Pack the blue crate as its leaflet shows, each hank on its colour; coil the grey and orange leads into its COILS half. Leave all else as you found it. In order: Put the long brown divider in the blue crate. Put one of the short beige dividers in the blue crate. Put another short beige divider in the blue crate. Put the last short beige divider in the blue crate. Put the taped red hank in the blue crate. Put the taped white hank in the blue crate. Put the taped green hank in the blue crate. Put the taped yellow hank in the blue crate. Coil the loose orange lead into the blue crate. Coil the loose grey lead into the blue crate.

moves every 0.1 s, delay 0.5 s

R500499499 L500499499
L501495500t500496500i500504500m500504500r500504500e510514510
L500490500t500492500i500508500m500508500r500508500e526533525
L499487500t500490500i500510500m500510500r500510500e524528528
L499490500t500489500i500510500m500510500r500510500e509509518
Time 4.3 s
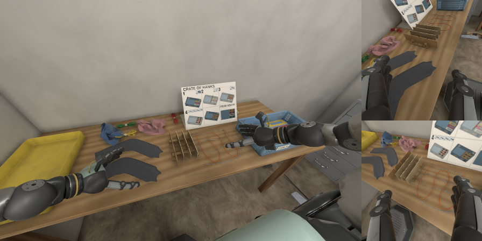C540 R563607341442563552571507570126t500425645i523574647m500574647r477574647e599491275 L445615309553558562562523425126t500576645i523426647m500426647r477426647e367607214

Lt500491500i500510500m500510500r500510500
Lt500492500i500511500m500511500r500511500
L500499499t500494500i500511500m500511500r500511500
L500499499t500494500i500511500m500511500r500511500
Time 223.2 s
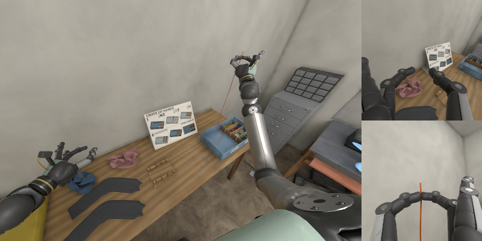C540 R578543421508459591600499491000t500490629i523588640m500504630r477586642e584624298 L401609326518521596598500481028t500524645i523397629m500478647r477398629e390627189

R496539480497500500500e498513469
R491538482497500501500e495512472
R486539486496500501500
R482539490496500500500
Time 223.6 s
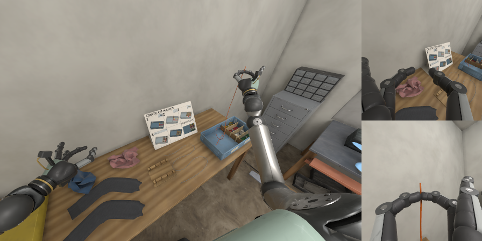C540 R586561417508464593600500491000t500490629i523588640m500504630r477586642e587629287 L400609326518521596598500481028t500524645i523397629m500478647r477398629e390627189

R481538497496500500500
R481539503495500500500
R483540509494500501500
R487539514493501501500e489502505
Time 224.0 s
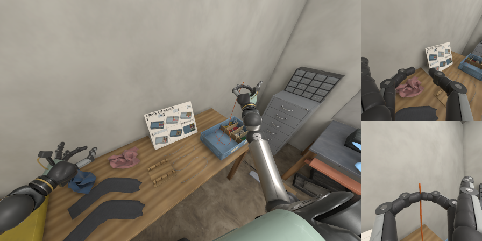C540 R585578409508469595600500491000t500490629i523588640m500504630r477586642e586635273 L400609326518521596598500481028t500524645i523397629m500478647r477398629e390627189

R492539517492500501500e493500509
R498538519491500501500e495499512
R505539519491500501500
R510538517491500500500
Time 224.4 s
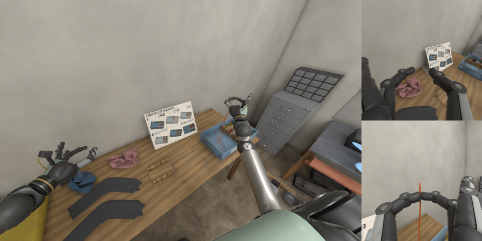C540 R577596408508476597600499491000t500490629i523588640m500504630r477586642e580640267 L400609326518521596598500481028t500524645i523397629m500478647r477398629e390627190

R515538513491500500500
R519539509491500501500
R522538503492500501500
R523538497491500501500
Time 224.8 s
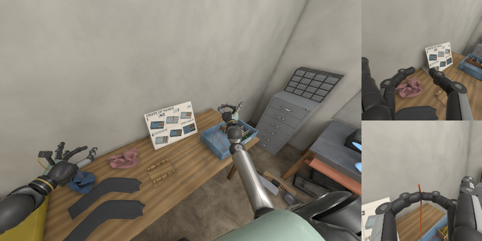C540 R573613415509487599600500491000t500490629i523588640m500504630r477586642e576640270 L400609326518521596598500481028t500524645i523397629m500478647r477398629e390627189

R520537489490500501500e513498492
R517536485490500501500e513498489
R510522489494500501500
R504507495497500500500
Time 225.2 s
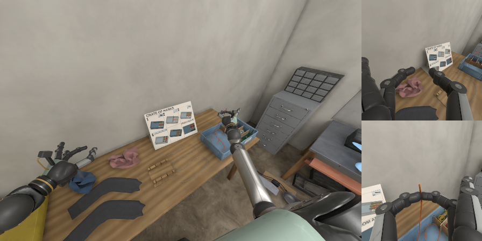C540 R578631421509500600600499491000t500490629i523588640m500504630r477586642e577639274 L400609326518521596598500481028t500524645i523397629m500478647r477398629e390627189

R500499499
hold
hold
hold
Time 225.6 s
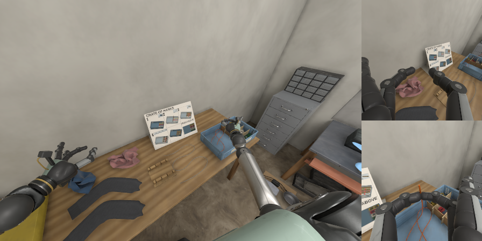C540 R587648418509514599600500491000t500490629i523588640m500504630r477586642e581638270 L400609326518521596598500481028t500524645i523397629m500478647r477398629e390627189

R501499499
R501499500
hold
hold
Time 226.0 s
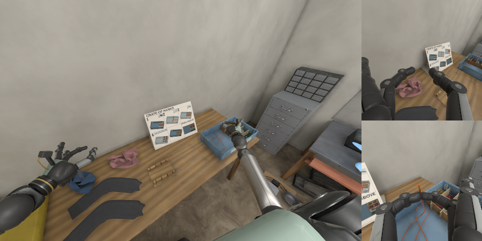C540 R588650417509516598600500491000t500490629i523588640m500504630r477586642e582638270 L400609326518521596598500481028t500524645i523397629m500478647r477398629e390627189

hold
hold
hold
R502515489495500501500
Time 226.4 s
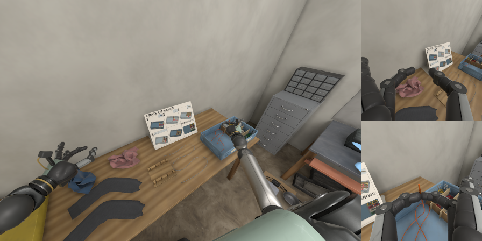C540 R588650417509516598600500491000t500490629i523588640m500504630r477586642e582638270 L400609326518521596598500481028t500524645i523397629m500478647r477398629e390627189

R502532479489500501500
R496539475486500501500
R490539476485500501500
R483539482480501500500e497502498
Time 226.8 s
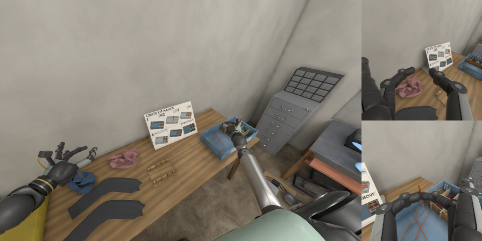C540 R588650417509516598600500491000t500490629i523588640m500504630r477586642e582638270 L400609326518521596598500481028t500524645i523397629m500478647r477398629e390627189

R477540488475502498500e494500512
R475538497474502497500e488498526
R475539505474502497500e483496538
R487535521478502497500e482489552
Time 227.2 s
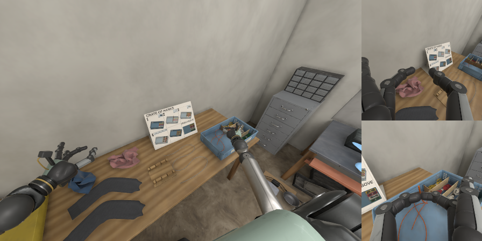C540 R588662410509530595600500491000t500490629i523588640m500504630r477586642e582639265 L400609326518521596598500481028t500524645i523397629m500478647r477398629e390627189

R500531535482501497500e482480564
R505526536486501497500e482473563
R504522527490501497500e484474551
R503518518493501497500
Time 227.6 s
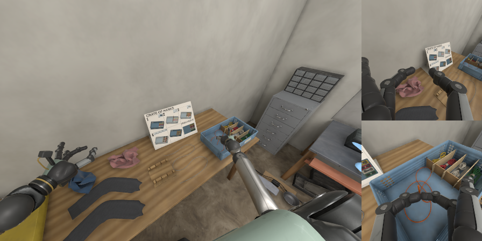C540 R579680405511559580599495490000t500490629i523588640m500504630r477586642e579639269 L400609326518521596598500481028t500524645i523397629m500478647r477398629e390627190

R503518516494501498500
R502514513495501498500
R501506505497500499500
hold
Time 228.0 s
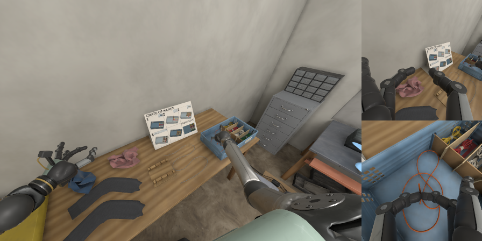C540 R576695417516578560599487491000t500490629i523588640m500504630r477586642e572631293 L400609326518521596598500481028t500524645i523397629m500478647r477398629e390627189

hold
hold
hold
R500500499i500504497
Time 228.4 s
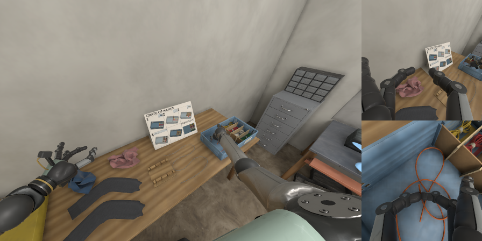C540 R578703425520583552598483491000t500490629i523588640m500504630r477586642e565620311 L401609326518521596598500481028t500524645i523397629m500478647r477398629e390627189

Rt500501499m500498498
Rt500497499i500506495m500505499r500511492
Rt500493500i500513490m500510500r500517487
Rt500492501i500513489m500511501r500515488
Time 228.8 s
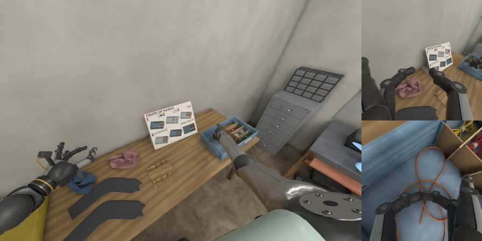C540 R578703425520583552598482491000t500490629i523588640m500504630r477586642e565619311 L401609326518521596598500481028t500524645i523397629m500478647r477398629e390627189

Rt500494501i500511491r500509492
Ri500507494r500504496
Ri500506494
R500497499i500504496
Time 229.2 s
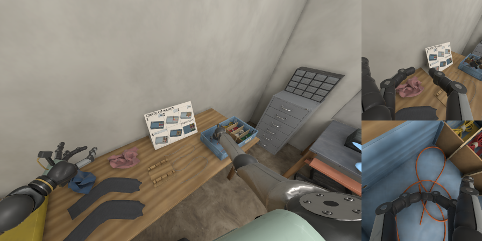C540 R578704425520583552598482491000t500490628i523589640m500505630r477588641e565619312 L401609326518521596598500481028t500524645i523397629m500478647r477398629e390627189

R499489498
R498479498
R497471497i500502498
R498465497
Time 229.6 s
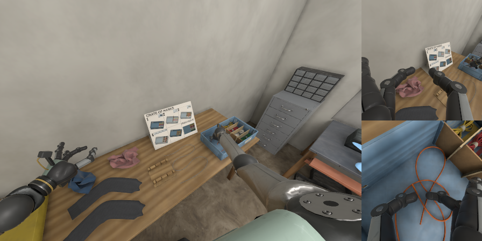C540 R578704425520583551598482491015t500483629i523599633m500515631r477601630e565619312 L401609326518521596598500481028t500524645i523397629m500478647r477398629e390627189

R498458497
R497450497i500502498
R488456490501494502500e506509486
R480469481502487504500
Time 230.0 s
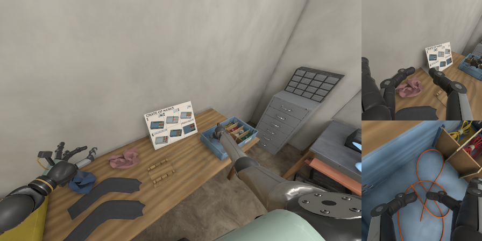C540 R577699425520583551598482491016t500482629i523599632m500516631r477602629e566621309 L401609326518521596598500481028t500524645i523397629m500478647r477398629e390627189

R485483483502489503500i500505495
R495494493501495501500i500506495
hold
Ri500503497
